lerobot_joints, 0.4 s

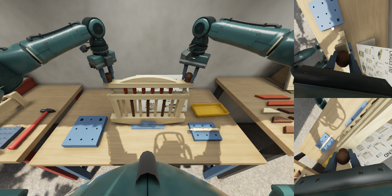R joints 108 33 -99 74 104 -96 74, 549 -205 386, 0 0 -100, 55 83 0, 35. L joints 99 32 -83 74 94 -103 -78, 545 195 384, -1 0 -100, 86 -51 -1, 35. Torso joints 364. Base. Head 0 42. Camera 113 0 639, 75 0 -67, 0 -100 0
{"right_j1.pos": 108.0, "right_j2.pos": 33.1, "right_j3.pos": -98.6, "right_j4.pos": 73.7, "right_j5.pos": 103.9, "right_j6.pos": -95.6, "right_j7.pos": 73.8, "right_grip.pos": 31, "left_j1.pos": 98.8, "left_j2.pos": 32.4, "left_j3.pos": -83.3, "left_j4.pos": 74.2, "left_j5.pos": 94.5, "left_j6.pos": -103.3, "left_j7.pos": -77.8, "left_grip.pos": 32, "t1.pos": 364.3, "forward.pos": 0.0, "left.pos": 0.0, "turn_left.pos": 0.0, "pan.pos": 0.2, "tilt.pos": 41.7}

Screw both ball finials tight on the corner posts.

{"right_j1.pos": 109.8, "right_j2.pos": 33.1, "right_j3.pos": -101.9, "right_j4.pos": 73.9, "right_j5.pos": 106.4, "right_j6.pos": -93.5, "right_j7.pos": 124.8, "right_grip.pos": 0, "left_j1.pos": 98.1, "left_j2.pos": 32.6, "left_j3.pos": -82.1, "left_j4.pos": 74.7, "left_j5.pos": 93.5, "left_j6.pos": -103.3, "left_j7.pos": -129.5, "left_grip.pos": 1, "t1.pos": 364.4, "forward.pos": 0.0, "left.pos": 0.0, "turn_left.pos": 0.0, "pan.pos": 0.2, "tilt.pos": 41.7}
